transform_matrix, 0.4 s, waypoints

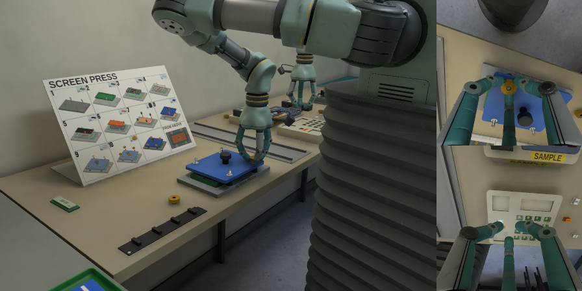R 542 -213 919, 0 1 -100, -24 -97 -1, 25, tips 0 -20 147, 18 10 147, -18 10 146. L 358 180 858, -1 0 -100, -87 49 0, 21, tips 0 18 146, 16 -9 146, -17 -10 146. Base. Camera -328 826 1229, 75 -57 -34, -60 -80 0
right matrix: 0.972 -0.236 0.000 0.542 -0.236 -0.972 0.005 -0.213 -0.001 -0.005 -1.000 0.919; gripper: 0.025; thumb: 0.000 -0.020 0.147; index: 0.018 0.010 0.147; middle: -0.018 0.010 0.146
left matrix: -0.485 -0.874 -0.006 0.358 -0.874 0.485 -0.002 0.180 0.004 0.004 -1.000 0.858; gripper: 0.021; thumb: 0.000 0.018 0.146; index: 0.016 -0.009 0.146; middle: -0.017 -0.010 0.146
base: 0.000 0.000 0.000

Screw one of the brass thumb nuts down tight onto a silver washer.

right matrix: 0.970 -0.243 0.002 0.542 -0.243 -0.970 -0.001 -0.212 0.002 0.000 -1.000 0.919
left matrix: -0.578 -0.816 -0.006 0.359 -0.816 0.578 -0.001 0.181 0.004 0.004 -1.000 0.859; gripper: 0.007; thumb: 0.000 0.009 0.143; index: 0.006 -0.003 0.141; middle: -0.008 -0.003 0.141
